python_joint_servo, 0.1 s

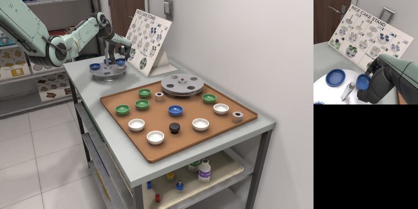R joints -28 31 69 -17 -65 44, 727 309 90, 4 17 -99, 98 -17 1, 32, tips 19 20 148, 19 89 150, 8 53 76, -14 51 67. Torso joints 760. Base. Camera -34 -709 562, 61 61 -51, 69 -72 -3
arm.servo_j([-0.488, 0.535, 1.199, -0.298, -1.130, 0.762])
arm.gripper.move(0.032)
arm.move_thumb(0.019, 0.020, 0.148)
arm.move_index(0.019, 0.089, 0.150)
arm.move_middle(0.008, 0.053, 0.076)
arm.move_ring(-0.014, 0.051, 0.067)
torso.move(0.760)
base.move(0.000, 0.000, 0.000)

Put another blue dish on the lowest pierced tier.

arm.servo_j([-0.487, 0.535, 1.188, -0.296, -1.109, 0.761])
arm.gripper.move(0.017)
arm.move_thumb(0.020, 0.039, 0.146)
arm.move_index(0.022, 0.071, 0.147)
arm.move_middle(0.008, 0.053, 0.077)
arm.move_ring(-0.014, 0.051, 0.068)
